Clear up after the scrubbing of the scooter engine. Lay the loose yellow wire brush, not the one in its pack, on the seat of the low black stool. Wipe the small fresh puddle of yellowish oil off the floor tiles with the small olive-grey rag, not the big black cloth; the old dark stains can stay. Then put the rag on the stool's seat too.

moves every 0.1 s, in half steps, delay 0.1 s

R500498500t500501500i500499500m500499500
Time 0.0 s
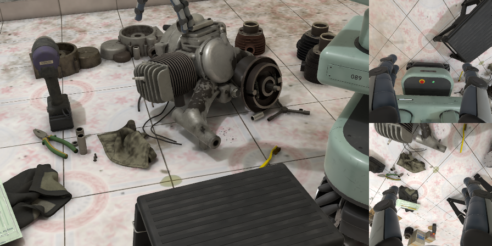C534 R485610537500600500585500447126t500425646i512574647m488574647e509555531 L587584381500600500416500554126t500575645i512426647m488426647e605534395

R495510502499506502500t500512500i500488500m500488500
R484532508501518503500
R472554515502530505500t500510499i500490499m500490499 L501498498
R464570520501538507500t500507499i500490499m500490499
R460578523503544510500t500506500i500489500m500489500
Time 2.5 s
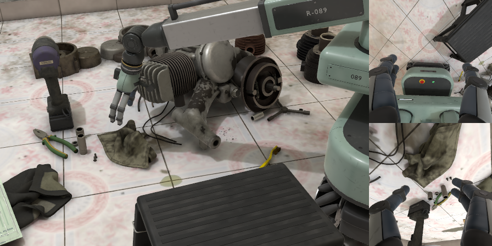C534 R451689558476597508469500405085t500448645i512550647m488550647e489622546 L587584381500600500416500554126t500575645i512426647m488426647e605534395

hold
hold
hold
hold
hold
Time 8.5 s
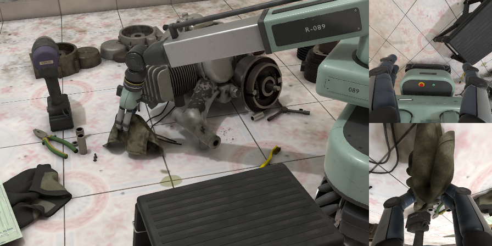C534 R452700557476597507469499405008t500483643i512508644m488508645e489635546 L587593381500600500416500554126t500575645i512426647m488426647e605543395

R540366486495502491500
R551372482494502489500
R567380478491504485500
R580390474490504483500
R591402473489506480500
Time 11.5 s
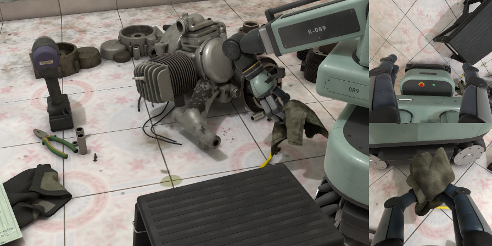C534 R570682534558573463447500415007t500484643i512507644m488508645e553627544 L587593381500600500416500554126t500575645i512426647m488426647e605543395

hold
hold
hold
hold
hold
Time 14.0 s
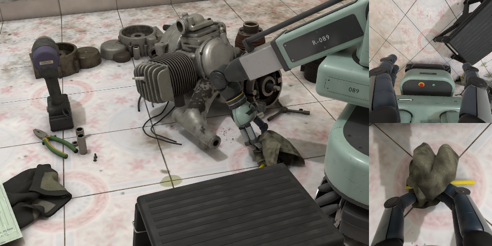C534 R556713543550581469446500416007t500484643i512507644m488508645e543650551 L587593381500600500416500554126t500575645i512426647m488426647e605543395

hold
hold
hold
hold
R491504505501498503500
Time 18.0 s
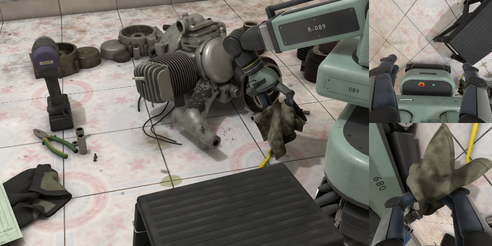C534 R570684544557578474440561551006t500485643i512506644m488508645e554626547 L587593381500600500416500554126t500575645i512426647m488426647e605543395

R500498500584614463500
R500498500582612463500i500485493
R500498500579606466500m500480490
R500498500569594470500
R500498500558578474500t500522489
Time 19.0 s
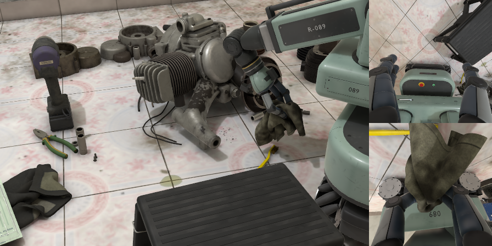C534 R570684544557578474550492586004t500485643i512504644m488508645e554626547 L587593381500600500416500554126t500575645i512426647m488426647e605543395

hold
hold
hold
hold
hold
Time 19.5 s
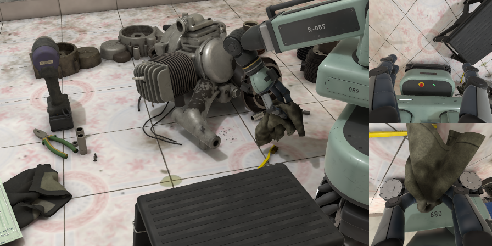C534 R570684544557578474551492586004t500485643i512504644m488508645e554626547 L587593381500600500416500554126t500575645i512426647m488426647e605543395

hold
hold
hold
hold
R514508493501500492500
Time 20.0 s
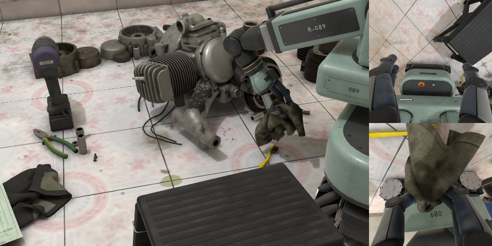C534 R570684544557578474551492586004t500485643i512504644m488508645e554626547 L587593381500600500416500554126t500575645i512426647m488426647e605543395

R529518486500500485500
R545528480500498478500
R553532476499498476500
R551530476501498477500
R545526480499498480500
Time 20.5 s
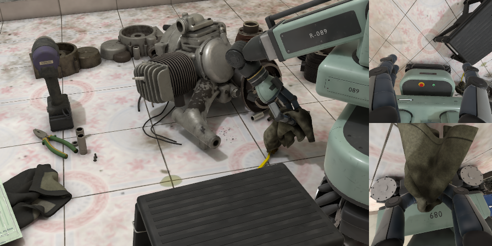C534 R577688540566570474548486586004t500485643i512504644m488508645e555632545 L587593381500600500416500554126t500575645i512426647m488426647e605543395

R529516486501498487500
Rm500480490
hold
hold
hold
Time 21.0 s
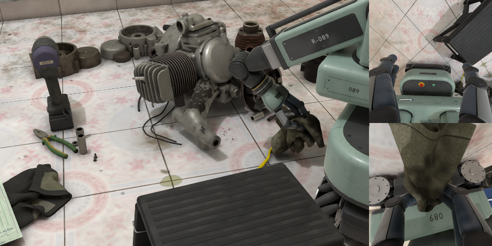C534 R582691538571566475546483587004t500486643i512504644m488508645e556637542 L587593381500600500416500554126t500575645i512426647m488426647e605543395

hold
hold
hold
hold
hold
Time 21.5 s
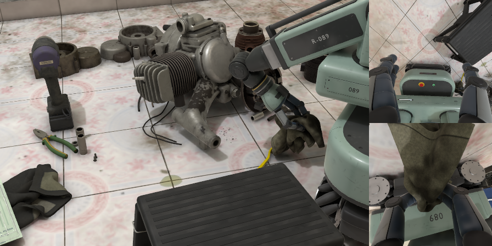C534 R582691538571566475546483587004t500486643i512504644m488508645e556637542 L587593381500600500416500554126t500575645i512426647m488426647e605543395

hold
hold
R506494496498500495500
R512488492496502490500
R520482489493502484500
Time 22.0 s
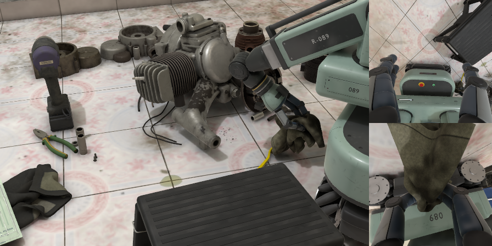C534 R582691538572565475546483587004t500486643i512504644m488508645e556638542 L587593381500600500416500554126t500575645i512426647m488426647e605543395

R522480488492502482500
R519482491492500482500
R513488495493500484500
R503496499
R494502504
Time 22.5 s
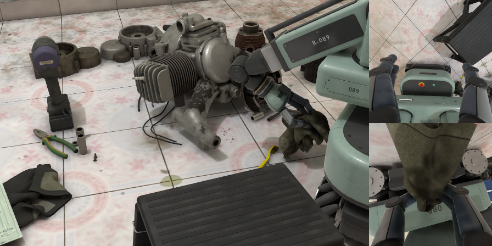C534 R586688536579555471544482588003t500486643i512504644m488508646e556640542 L587593381500600500416500554126t500575645i512426647m488426647e605543395

R489506506
R489508506
R491506505
hold
hold
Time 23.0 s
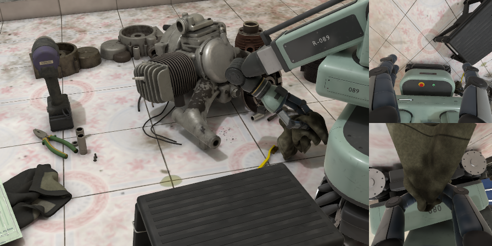C534 R584689537579554471544482588003t500486643i512504644m488508646e554642544 L587593381500600500416500554126t500575645i512426647m488426647e605543395

R500498500
hold
hold
R491504507
R481510514
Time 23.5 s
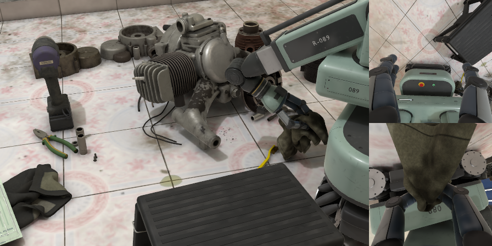C534 R584689537579554471544482588003t500486643i512504644m488508646e553642544 L587593381500600500416500554126t500575645i512426647m488426647e605543395

R473516519
R467516521499500502500
R464514524
R461510525501500503500
R461506527
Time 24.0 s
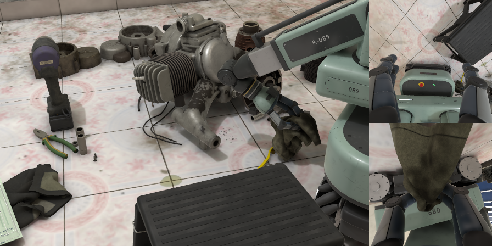C534 R577693542579554471544483588003t500486643i512504644m488508646e547646548 L587593381500600500416500554126t500575645i512426647m488426647e605543395

R459502526
R460502524502500501500
R460502524
R462502523501500503500
R467500521
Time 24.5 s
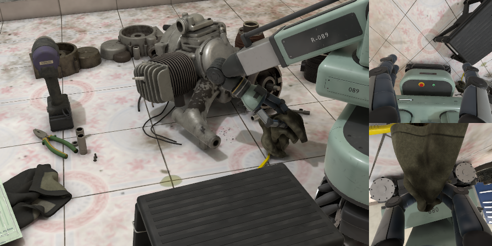C534 R569694547578555471545482588003t500486643i512504644m488508646e540647553 L587593381500600500416500554126t500575645i512426647m488426647e605543395

R478500512
hold
hold
hold
hold
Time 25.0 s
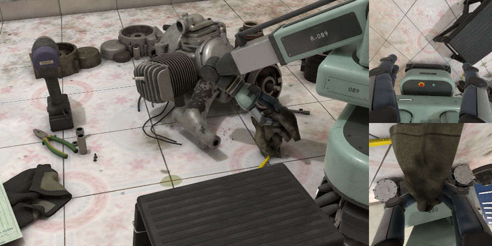C534 R566694549578556471545483588003t500486643i512504644m488508646e537647555 L587593381500600500416500554126t500575645i512426647m488426647e605543395

hold
hold
R501508498504500506500
R503520497506500511500
R504532495508498516500
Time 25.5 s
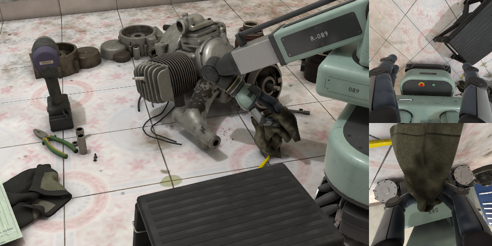C534 R566695549577557472545483588003t500486643i512504644m488508646e537647554 L587593381500600500416500554126t500575645i512426647m488426647e605543395

R504538495509498519500
R500540496511498522500
R494540498511500522500
R488540502511500522500
R482542506511500522500
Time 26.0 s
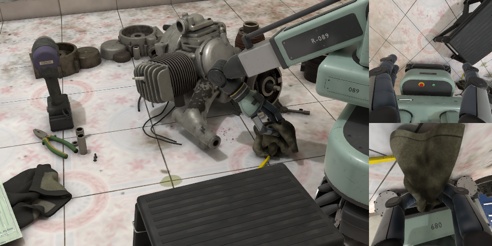C534 R566704548568570477547483587004t500486643i512504644m488508645e542648551 L587593381500600500416500554126t500575645i512426647m488426647e605543395

R478542511511498522500
R476540512511498522500
R476532512509498519500t500522489
R479526509507500516500
R487516505504500510500
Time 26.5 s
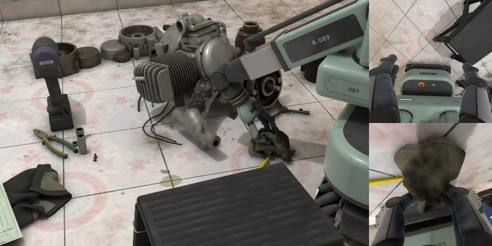C534 R562712550559579482548484586003t500486643i512505644m488508645e543649550 L587593381500600500416500554126t500575645i512426647m488426647e605543395

Rm500480490
hold
R500500500501500503500
hold
R500498500
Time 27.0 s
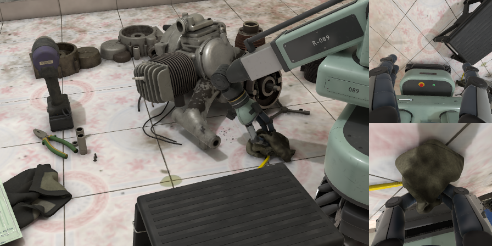C534 R560713551556581484548484586003t500486643i512505644m488508645e544650550 L587593381500600500416500554126t500575645i512426647m488426647e605543395

hold
R497502503
R491506507
R482512512
R477514514
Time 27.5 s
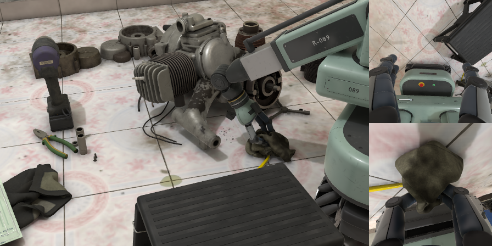C534 R560714551556581484548484586003t500486643i512505644m488508645e543650550 L587593381500600500416500554126t500575645i512426647m488426647e605543395

R472514516501500503500
R468512515502500505500
R466508514
R466506514503500508500
R466504514503500508500
